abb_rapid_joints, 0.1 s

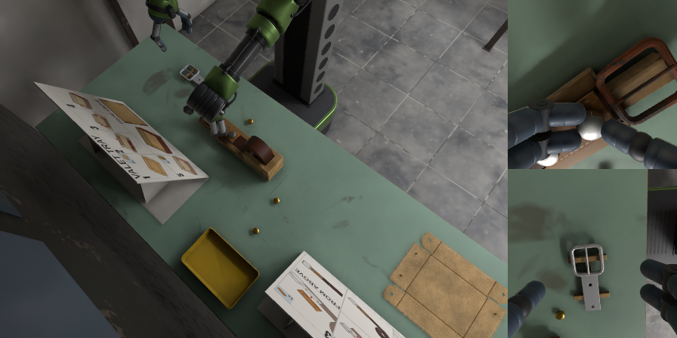R joints -23 -14 109 -16 -60 -154, 416 -103 150, -2 0 -100, -100 -3 2, 80, tips 0 -49 146, 12 48 147, -12 48 147. L joints 0 19 52 28 -97 47, 507 172 35, 1 3 -100, -64 -77 -3, 12, tips 0 15 129, 12 -13 130, -12 -15 131. Torso joints 811. Base. Camera 765 637 903, -24 -31 -92, -69 72 -6
T_ROB_R: MoveAbsJ [-23.3,-13.8,109.3,-15.5,-59.6,-154.5], vmax, fine, tool0;
T_ROB_R: g_MoveTo 79.8;
T_ROB_R: Set_thumb [0.0,-48.8,145.8];
T_ROB_R: Set_index [11.5,48.1,147.0];
T_ROB_R: Set_middle [-11.5,48.1,147.0];
T_ROB_L: MoveAbsJ [0.0,18.9,51.7,28.4,-96.7,47.0], vmax, fine, tool0;
T_ROB_L: g_MoveTo 12.2;
T_ROB_L: Set_thumb [0.0,15.1,128.7];
T_ROB_L: Set_index [11.5,-13.4,130.0];
T_ROB_L: Set_middle [-11.5,-15.0,130.6];
Set_torso [810.9];
Set_base [0.0,0.0,0.0];

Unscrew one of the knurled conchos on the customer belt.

T_ROB_R: g_MoveTo 80.3;
T_ROB_R: Set_thumb [0.0,-49.3,145.9];
T_ROB_R: Set_index [11.5,48.4,147.0];
T_ROB_R: Set_middle [-11.5,48.4,147.0];
T_ROB_L: MoveAbsJ [2.4,10.7,63.2,39.6,-78.6,78.5], vmax, fine, tool0;
T_ROB_L: g_MoveTo 0.0;
T_ROB_L: Set_thumb [0.0,11.6,127.5];
T_ROB_L: Set_index [11.5,-11.3,128.7];
T_ROB_L: Set_middle [-11.5,-10.6,128.7];
Set_base [0.0,0.2,0.0];
